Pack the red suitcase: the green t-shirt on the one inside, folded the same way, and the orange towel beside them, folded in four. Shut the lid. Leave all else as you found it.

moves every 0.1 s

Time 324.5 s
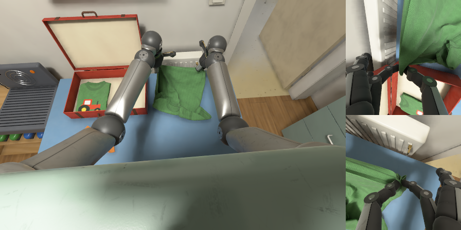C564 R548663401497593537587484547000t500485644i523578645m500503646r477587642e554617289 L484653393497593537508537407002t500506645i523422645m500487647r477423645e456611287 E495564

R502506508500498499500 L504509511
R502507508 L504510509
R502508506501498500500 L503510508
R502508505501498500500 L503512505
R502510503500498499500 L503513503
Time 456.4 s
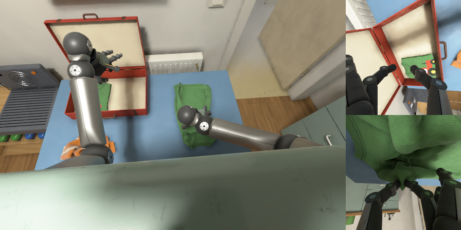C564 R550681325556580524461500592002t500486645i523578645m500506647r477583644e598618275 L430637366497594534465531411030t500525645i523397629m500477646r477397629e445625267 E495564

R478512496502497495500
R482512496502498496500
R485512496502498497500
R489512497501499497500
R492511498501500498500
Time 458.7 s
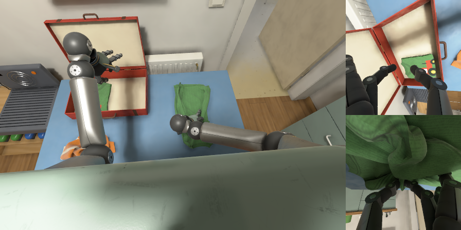C564 R546691324559576527458500591002t500486645i523578645m500506647r477583644e591620277 L430637366497594534465531411030t500525645i523397629m500477646r477397629e445625267 E495564

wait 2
Rt500513494i500502499m500481489r500507496
Rt500503497i500511494m500496495r500512492
Rt500492500i500514492m500513499r500517488
Rt500488500i500518489m500519500r500514489
Rt500486501i500516489m500520501
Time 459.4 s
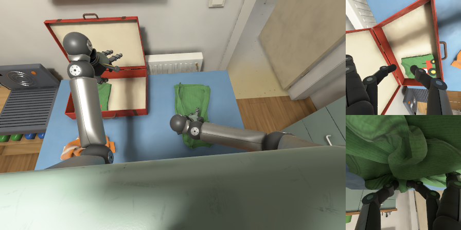C564 R546691324559576527458500591022t500479645i523595636m500518646r477597634e591620277 L430637366497594534465531411030t500525645i523397629m500477646r477397629e445625267 E495564

Rt500491500m500512500r500507494
Rt500496500i500505495m500504500r500506494
Rr500504496
Rt500501500m500499500
Rt500505499i500501499m500494499r500501499
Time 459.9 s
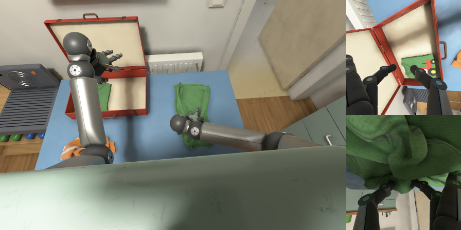C564 R546691324559576527458500591035t500473645i523599633m500525646r477599633e591620277 L430637366497594534465531411030t500525645i523397629m500477646r477397629e445625267 E495564

Rt500508498i500499500m500489497r500499501
Rt500508498i500496503m500489497r500496503
Rt500505499i500495504m500494499r500495504
Rt500502500m500499500
Rt500501501i500501499m500502502
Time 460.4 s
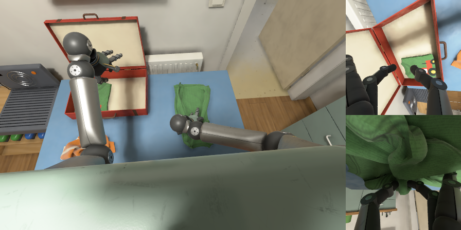C564 R546691324559576527458500591018t500480643i523592638m500516645r477593637e591620277 L430637366497594534465531411030t500525645i523397629m500477646r477397629e445625267 E495564

Rt500500501i500503497r500501499
Ri500504497m500502501r500503498
Ri500506495r500504497
R500499499i500507495r500505496
R496493497500501502500i500506495r500504497
R491485495499501503500i500506495m500501501
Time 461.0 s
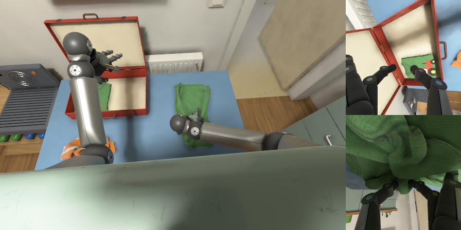C564 R545690324558577527458500591020t500480644i523595636m500518646r477597634e592620277 L430637366497594534465531411030t500525645i523397629m500477646r477397629e445625267 E495564

R489481495498502504500r500503498
R490480496498503505500i500505496
R495482499498503506500t500496501m500504500r500504496
R500485502497504509500t500493501m500506500
R505487505497505511500i500504496
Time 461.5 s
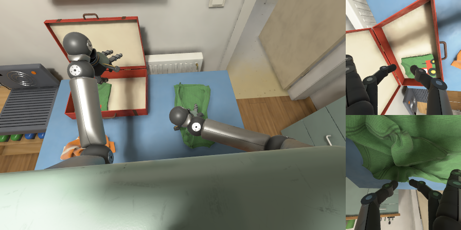C564 R541681323550584520463500593026t500478645i523600632m500521646r477599632e593621273 L430637366497594534465531411030t500525645i523397629m500477646r477397629e445625267 E495564

R509487508497505512500r500503498
R512487513497505512500
R514488517496506513500m500501500r500504497
R516489520496506514500i500502498r500502498
R517491522496506514500
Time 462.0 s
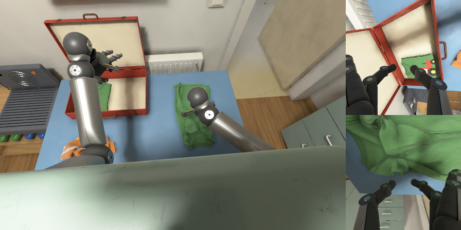C564 R546675330531594510472499596033t500474645i523599633m500525647r477603629e591627260 L430637366497594534465531411030t500525645i523397629m500477646r477397629e445625267 E495564

R519493524497506514500r500501499
R520495524497506514500i500503498
R521497525497506513500
R521498525498506513500i500504496
R521499525499505512500i500503497
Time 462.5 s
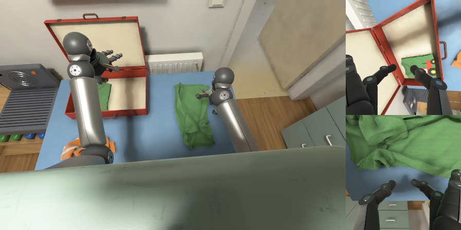C564 R558673345503600501485500599034t500474645i523600631m500525647r477602630e573631258 L430637366497594534465531411030t500525645i523397629m500477646r477397629e445625267 E495564

R521500526500505512500
R521501527500505511500
R521502528500505510500
R520502527500504510500
R519502526501504510500
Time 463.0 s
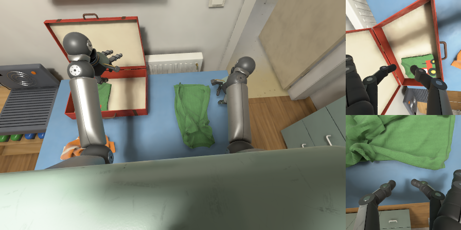C564 R568674360481598500494499600034t500474645i523602629m500525647r477602630e561627273 L430637366497594534465531411030t500525645i523397629m500477646r477397629e445625267 E495564

R519503525501504509500
R517503523500503507500
R516503521500503506500
R515503518500503506500
R508502511
